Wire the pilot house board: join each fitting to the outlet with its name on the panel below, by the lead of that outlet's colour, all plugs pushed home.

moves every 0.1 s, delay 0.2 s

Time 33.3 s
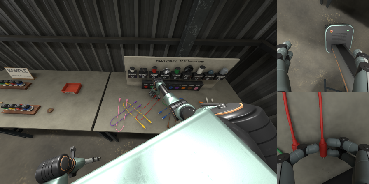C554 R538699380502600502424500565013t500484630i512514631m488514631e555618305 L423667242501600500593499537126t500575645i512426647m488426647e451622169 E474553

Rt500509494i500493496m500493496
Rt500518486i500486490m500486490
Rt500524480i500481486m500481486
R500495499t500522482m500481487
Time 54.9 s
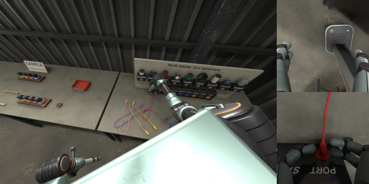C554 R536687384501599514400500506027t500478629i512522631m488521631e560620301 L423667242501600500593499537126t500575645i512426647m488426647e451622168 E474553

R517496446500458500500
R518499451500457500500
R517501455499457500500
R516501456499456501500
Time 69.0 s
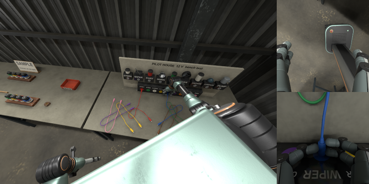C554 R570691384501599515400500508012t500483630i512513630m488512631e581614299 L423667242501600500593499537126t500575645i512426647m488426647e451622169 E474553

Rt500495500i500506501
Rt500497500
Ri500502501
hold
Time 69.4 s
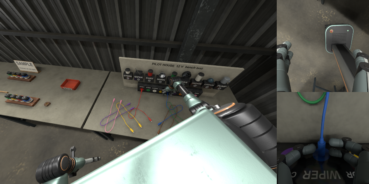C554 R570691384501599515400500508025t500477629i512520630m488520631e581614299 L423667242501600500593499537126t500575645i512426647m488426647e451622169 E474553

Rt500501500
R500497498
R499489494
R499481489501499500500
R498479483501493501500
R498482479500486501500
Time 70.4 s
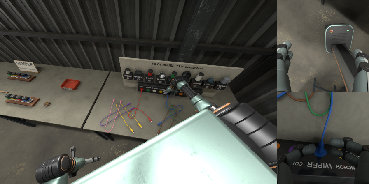C554 R569683376498599515400500492026t500478629i512521631m488521631e592612292 L423667242501600500593499537126t500575645i512426647m488426647e451622169 E474553

R500499499
hold
B500499499
B499497489
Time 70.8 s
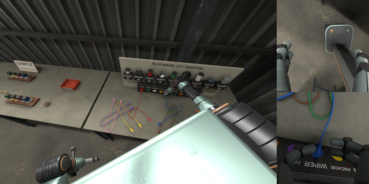C554 R568682374497599515401500484026t500478629i512521631m488521631e595611291 L423667242501600500593499537126t500575645i512426647m488426647e451622169 E474553

B498492472
B496487455
B495484445
B495484442
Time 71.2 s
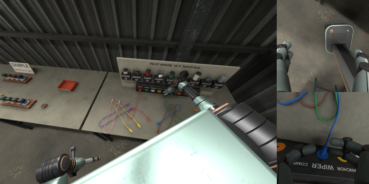C554 R569681374498599515401500484026t500478629i512521631m488521631e596611291 L424667242502600500593498537126t500575645i512426647m488426647e452622169 E474553

B496485446
B497489460
B498494478
hold
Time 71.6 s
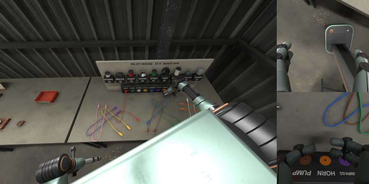C554 R568682373497599515401499484026t500478629i512521631m488521631e594610290 L423667242501600500593499537126t500575645i512426647m488426647e450622169 E474553

hold
hold
hold
hold
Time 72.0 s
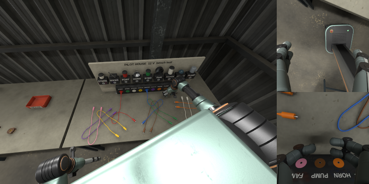C554 R568681374497599515401500484026t500478629i512521631m488521631e595611291 L423667242501600500593499537126t500575645i512426647m488426647e450622169 E474553

hold
hold
hold
R501498499
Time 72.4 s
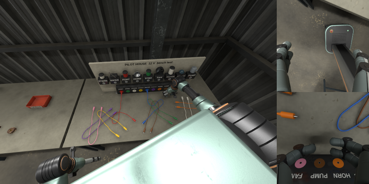C554 R568682374497599515401500484026t500478629i512521631m488521631e595611290 L423667242501600500593499537126t500575645i512426647m488426647e450622169 E474553

R515499501500501500500
R532500504500504500500
R548501506500508500500
R558501508500511500500
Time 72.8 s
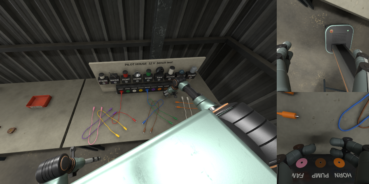C554 R571682374497599515401500485026t500478629i512521631m488521631e597609291 L423667242501600500593499537126t500575645i512426647m488426647e451622169 E474553

R560501508500512500500
R556501508500510500500
R544503506500506500500
R530505504
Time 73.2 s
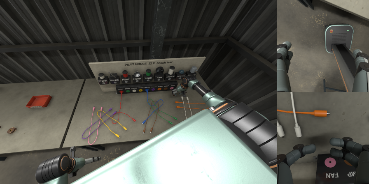C554 R593683378499599514400499499026t500478629i512521631m488521631e602602294 L423667242501600500593499537126t500575645i512426647m488426647e450622169 E474553

R515503501501501499500
R505500499
hold
R499499499
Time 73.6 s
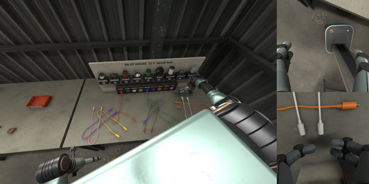C554 R608685380500599515400499505026t500478629i512521631m488521631e602599297 L423667242501600500593499537126t500575645i512426647m488426647e450622169 E474553

R499499499
hold
hold
R499498499
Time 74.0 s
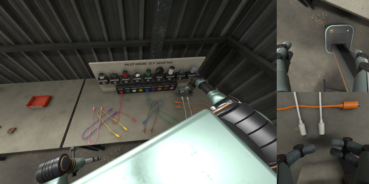C554 R608685380500599515400500505026t500478629i512521631m488521631e602600297 L423667242501600500593499537126t500575645i512426647m488426647e451622169 E474553

R498498499
hold
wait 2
R500506494497500500500
R500515489495501500500
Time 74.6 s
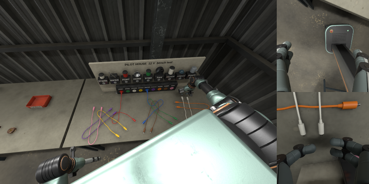C554 R608685380500599515400500505026t500478629i512521631m488521631e602600297 L423667242501600500593499537126t500575645i512426647m488426647e451622169 E474553

R500522488494501500500
R501524489493501500500
R500522493
R499518497
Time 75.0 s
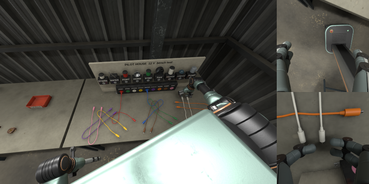C554 R608691377500600509400500506026t500478629i512521631m488521631e598602299 L423667242501600500593499537126t500575645i512426647m488426647e451622169 E474553

R499511498
R500505498500500500500t500504501i500496500m500495500
R500502498t500505501i500495500
Rt500504500i500495500m500494500
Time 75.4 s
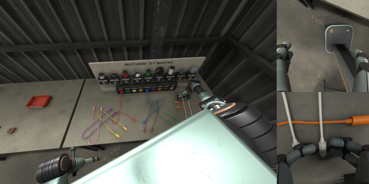C554 R608699375500600505400500506026t500478629i512521631m488521631e591605303 L423667242501600500593499537126t500575645i512426647m488426647e451622169 E474553

Rt500503500i500495500m500494500
Rt500503500i500495500m500494500
Rt500503500i500495500m500494500
Rt500498500i500495500m500500499
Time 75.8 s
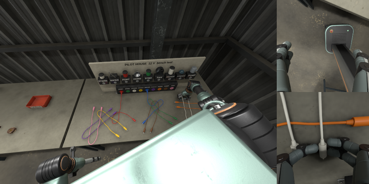C554 R608700375500600505400500506015t500483630i512515631m488515631e590605304 L423667242501600500593499537126t500575645i512426647m488426647e451622169 E474553

Rt500498499i500495500
Rt500510494i500493496m500491495
Rt500520487i500488491m500484491
Rt500518489i500489492
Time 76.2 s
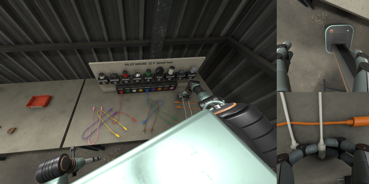C554 R608700375500600505400500506012t500482630i512510631m488513631e591605304 L423667242501600500593499537126t500575645i512426647m488426647e451622169 E474553

R499495499i500488492m500486493
R499490499t500517489i500486492m500484492
R500484499t500518488i500486491m500484491
R500479499i500485490m500483490
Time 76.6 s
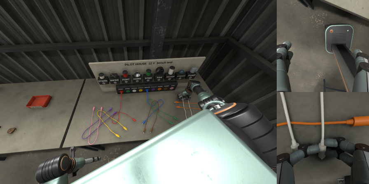C554 R608699375500600505400500506007t500486628i512509630m488510630e591605303 L423667242501600500593499537126t500575645i512426647m488426647e451622169 E474553

R499472498t500519487i500484490m500482490
R495468496500501500500
R483472488501502500500t500520486i500483489m500481489
R468480477501503500500t500523483i500481487m500479487
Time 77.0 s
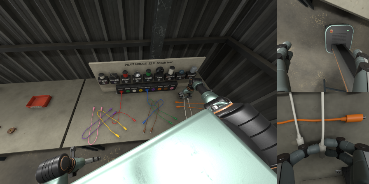C554 R608691375500600505400500506006t500486629i512509630m488510630e598603299 L423667242501600500593499537126t500575645i512426647m488426647e451622169 E474553

R456489468501504500500t500524482i500480486m500478486
R450495464501505500500t500524481m500478485
R448498464502506501500t500524481i500479485m500477485
R446499463502507501500
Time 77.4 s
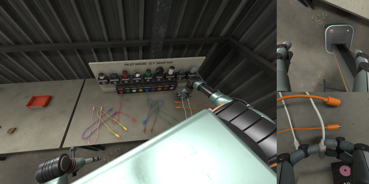C554 R596683367501600506401501511006t500487629i512509631m488510631e609597290 L423667242501600500593499537126t500575645i512426647m488426647e450622169 E474553

R446499463502506500500
R447499463502506500500
R449499465501506500500
R454498468501505500500
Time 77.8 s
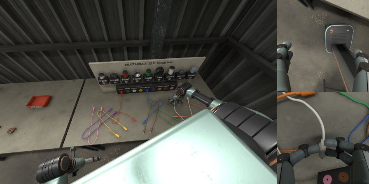C554 R575682351502600509402500519006t500487629i512509631m488510631e610600280 L423667242501600500593499537126t500575645i512426647m488426647e451622169 E474553

R461498473501503500500
R471499479
R484500489500501500500
hold
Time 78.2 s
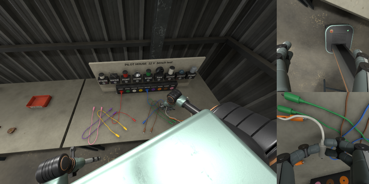C554 R555682338503599511403500526006t500487629i512509631m488510631e601613268 L423667242501600500593499537126t500575645i512426647m488426647e451622169 E474553

hold
R501499500
hold
hold
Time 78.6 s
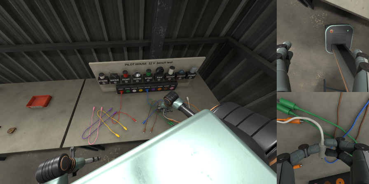C554 R551682335503599511404500527006t500487629i512509631m488510631e596617265 L423667242501600500593499537126t500575645i512426647m488426647e451622169 E474553

B500500501
B500500508
B499500521
B499501536
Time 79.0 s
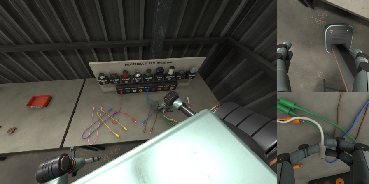C554 R552682335503599511404500527006t500487629i512509631m488510631e597616265 L423667242501600500593499537126t500575645i512426647m488426647e451622169 E474553

B498501549
B498501559
B497501568
B497501572
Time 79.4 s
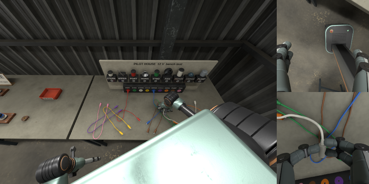C554 R552682335503599511404500527006t500487629i512509631m488510631e598616263 L423667242501600500593499537126t500575645i512426647m488426647e449622171 E474553

B497501574
B498501570
B498501565
B498501554
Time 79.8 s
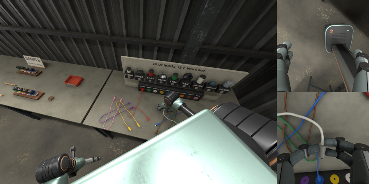C554 R552682335503599511404500527006t500487629i512509631m488510631e598616263 L423667242501600500593499537126t500575645i512426647m488426647e449622171 E474553

B498501544
B499501531
B500500514
hold
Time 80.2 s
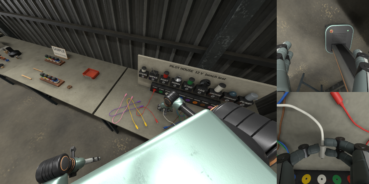C554 R552682335503599511404500527006t500487629i512509631m488510631e597616264 L423667242501600500593499537126t500575645i512426647m488426647e450622170 E474553

hold
hold
hold
hold
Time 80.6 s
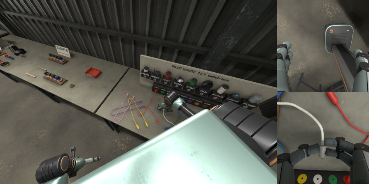C554 R552682335503599511404500527006t500487629i512509631m488510631e597616265 L423667242501600500593499537126t500575645i512426647m488426647e451622169 E474553

R507499513
R515499530499501500500
R522500546
R526502553498502501500
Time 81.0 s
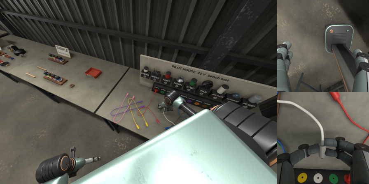C554 R554682339503599511404500527006t500487629i512509631m488510631e597616267 L423667243501600500593499537126t500575645i512426647m488426647e451622170 E474553

R526507553498503501500
R522513546499502501500
R515518532499501500500
R509520520
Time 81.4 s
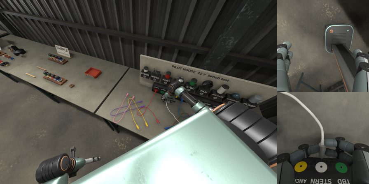C554 R564685360502600508405500530006t500487629i512509631m488510631e595614282 L423667242501600500593499537126t500575645i512426647m488426647e450622169 E474553

R503513508
hold
R500499499
hold
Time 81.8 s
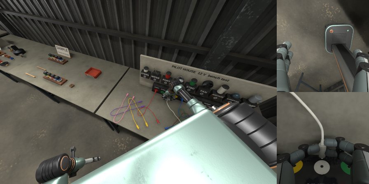C554 R567692369502600507405500531006t500487629i512509631m488510631e587616290 L423667242501600500593499537126t500575645i512426647m488426647e451622169 E474553

R500499499501500500500
R502499504504500499500
R505499510506501498500
R505499511
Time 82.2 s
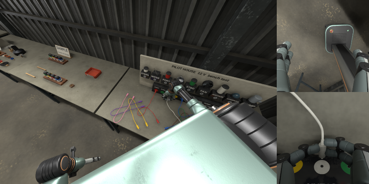C554 R567692369503600508405500531006t500487629i512509631m488510631e587616290 L423667242501600500593499537126t500575645i512426647m488426647e451622169 E474553

R503499509
R503499507
R503498507
R504498506
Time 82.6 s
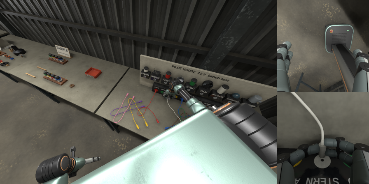C554 R569692374504599512405500532006t500487629i512509631m488510631e587616291 L423667242501600500593499537126t500575645i512426647m488426647e451622169 E474553

R503498507501500500500
R504497508
R505496510
R506496511
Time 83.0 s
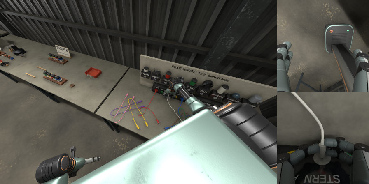C554 R571692376504599512405500532006t500487629i512509631m488510631e586615294 L423667242501600500593499537126t500575645i512426647m488426647e451622169 E474553

R505496511
R504496509502500499500
R504496508
R503497505
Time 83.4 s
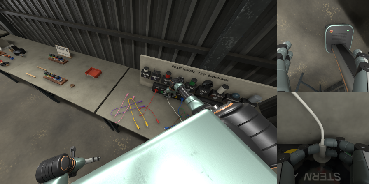C554 R571692378504599512405500532006t500487629i512509631m488510631e585615296 L423667243501600500593498537126t500575645i512426647m488426647e451622170 E474553

R502498502
R501498500
R500499498
hold
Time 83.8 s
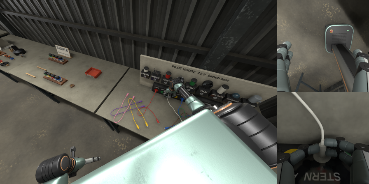C554 R571692378504599513405500532006t500487629i512509631m488510631e585615295 L423667242501600500593499537126t500575645i512426647m488426647e451622169 E474553

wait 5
R501499498
hold
hold
Rt500522483i500481487m500479487
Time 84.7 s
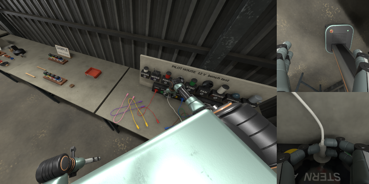C554 R571692377504599513405500532006t500487629i512509631m488510631e585615294 L423667242501600500593499537126t500575645i512426647m488426647e451622169 E474553

Rt500511492i500493493m500491493
Rt500496500i500507498m500505498
Rt500491500i500512499m500510499
Rt500490501i500512500m500511500
Ri500508501
Rt500498500i500502500m500503500
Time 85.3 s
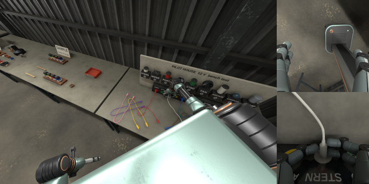C554 R571692377504599513405500532019t500481629i512517630m488517630e585615293 L423667242501600500593499537126t500575645i512426647m488426647e451622169 E474553

hold
R497492496i500499500m500499500
R495481489
R493475482500507500500
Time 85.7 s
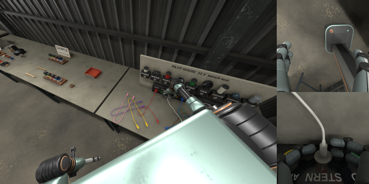C554 R571692377504599513405500532027t500478629i512521630m488522630e586615293 L423667242501600500593499537126t500575645i512426647m488426647e451622169 E474553

R490476475500519500500
R488480473500529500500
R488483474500533500500
R489488477499529501500
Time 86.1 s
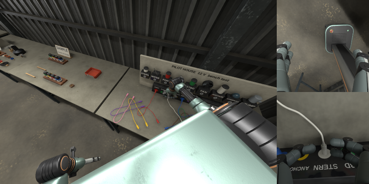C554 R567682369507599513412500548027t500478629i512521630m488521630e592614289 L423667242501600500593499537126t500575645i512426647m488426647e451622169 E474553

R491494479499522501500
R493497484500515500500
R497499492
hold
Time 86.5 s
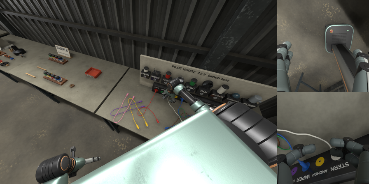C554 R564678359511599509437500578027t500478629i512521630m488521630e594614284 L423667242501600500593499537126t500575645i512426647m488426647e451622169 E474553

hold
hold
R500499499
B500500499
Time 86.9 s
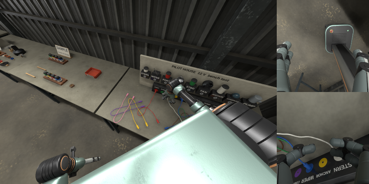C554 R563678358511599509439500579027t500478629i512521630m488521630e594614283 L423667242501600500593499537126t500575645i512426647m488426647e451622169 E474553

B500500492
B501500479
B502499464
B502499451
B502498439
